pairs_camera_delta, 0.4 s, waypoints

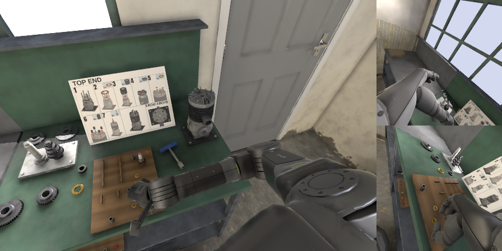R -160 280 627, 0 70 71, -87 -35 34, 14, tips 17 27 106, 18 67 108, 6 44 75, -10 41 66, -22 39 60. L -454 53 6, 7 -33 94, 100 9 -4, 96, tips 15 12 123, 21 -106 124, 4 -106 125, -13 -107 122, -28 -104 102. Base. Head -34 45. Camera 1473, 0 -70 -71

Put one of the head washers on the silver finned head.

R: position x=+0 y=+21 z=+21 grip=+1 thumb thumb_x=+0 thumb_y=+0 thumb_z=+0 index index_x=+0 index_y=+0 index_z=+0 middle middle_x=+0 middle_y=+0 middle_z=+0 ring ring_x=+0 ring_y=+0 ring_z=+0 little little_x=+0 little_y=+0 little_z=+0 | L: position x=+0 y=+0 z=+0 | base forward=+0 left=+0 turn_left=+0.0 | head pan=+0.1 tilt=+0.0
